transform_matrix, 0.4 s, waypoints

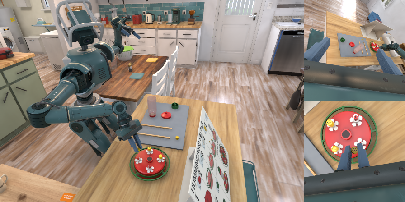R 402 -492 98, 38 -29 -88, -61 -80 1, 15. L 293 244 439, 71 -59 -38, -49 -80 34, 110. Base. Camera 542 -1076 718, -9 84 -53, 100 8 -4
right matrix: 0.701 -0.605 0.378 0.402 -0.530 -0.796 -0.293 -0.492 0.478 0.005 -0.878 0.098; gripper: 0.015
left matrix: 0.512 -0.489 0.707 0.293 0.055 -0.802 -0.594 0.244 0.857 0.343 -0.384 0.439; gripper: 0.110
base: 0.000 0.000 0.000

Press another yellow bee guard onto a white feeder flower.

right matrix: 0.699 -0.611 0.372 0.388 -0.534 -0.791 -0.297 -0.502 0.476 0.008 -0.880 0.096; gripper: 0.000
left matrix: 0.512 -0.488 0.707 0.293 0.055 -0.803 -0.594 0.244 0.857 0.343 -0.384 0.439
